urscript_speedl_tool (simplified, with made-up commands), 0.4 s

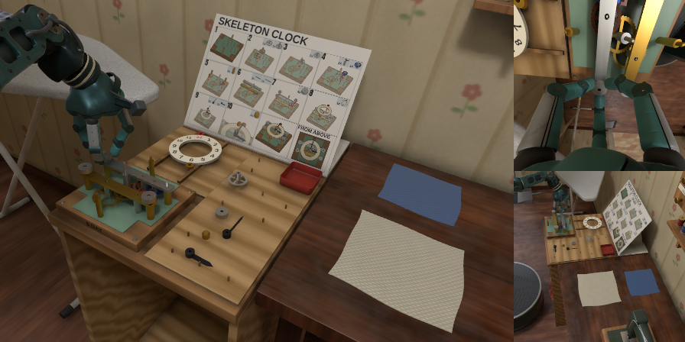R -254 423 616, 0 100 2, -80 1 -61, 19, tips 0 -17 153, 16 9 152, -16 9 152. Base. Camera 1263, 5 58 81, 100 -9 0

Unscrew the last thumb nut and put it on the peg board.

speedl(in_tool([0.000, 0.000, 0.000, 0.01, 0.00, -1.24]), a=5)
rq_move(249)
set_thumb([0.000, 0.000, 0.000])
set_index([0.000, 0.000, 0.000])
set_middle([0.000, 0.000, 0.000])
set_base([0.000, 0.000, 0.000])
